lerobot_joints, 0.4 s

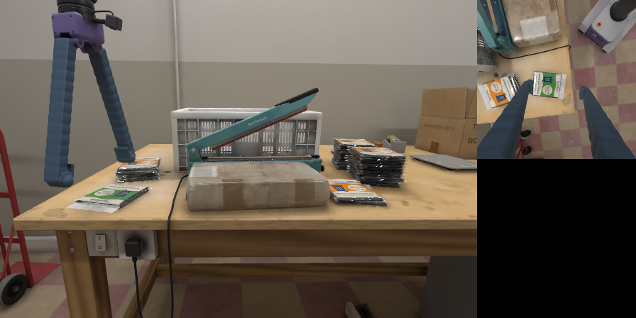R joints 5 64 59 -1 58 -36, 936 -91 843, -2 -1 -100, -52 85 0, 172. Torso joints 223. Camera 323 93 997, 67 -71 -23, -72 -69 1
{"j1.pos": 5.5, "j2.pos": 63.8, "j3.pos": 59.4, "j4.pos": -0.7, "j5.pos": 57.7, "j6.pos": -36.5, "grip.pos": 91, "t1.pos": 223.4}

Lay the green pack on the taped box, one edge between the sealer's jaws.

{"j1.pos": 5.5, "j2.pos": 63.5, "j3.pos": 60.6, "j4.pos": -0.5, "j5.pos": 56.1, "j6.pos": -36.8, "grip.pos": 91, "t1.pos": 223.5}
